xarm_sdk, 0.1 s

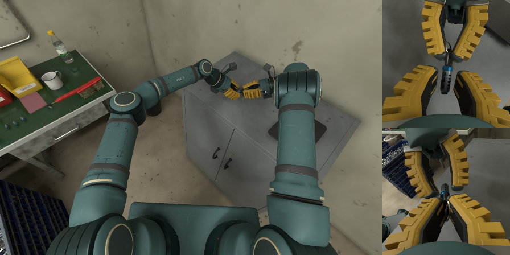R 665 -217 81, 1 91 -41, 99 -8 -14, 2. L 666 -174 77, -1 -82 -58, -100 2 -1, 24. Camera 81 3 643, 56 2 -83, 4 -100 0
right.set_servo_cartesian([664.8, -217.3, 80.5, -161.1, -64.1, 68.3])
right.set_gripper_position(23)
left.set_servo_cartesian([666.3, -174.3, 76.6, -179.3, -54.7, -91.7])
left.set_gripper_position(230)

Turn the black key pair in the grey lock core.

right.set_servo_cartesian([664.8, -217.3, 80.5, -135.9, -55.0, 39.3])
right.set_gripper_position(0)
left.set_servo_cartesian([668.3, -174.1, 74.6, -179.3, -54.6, -91.6])
left.set_gripper_position(214)
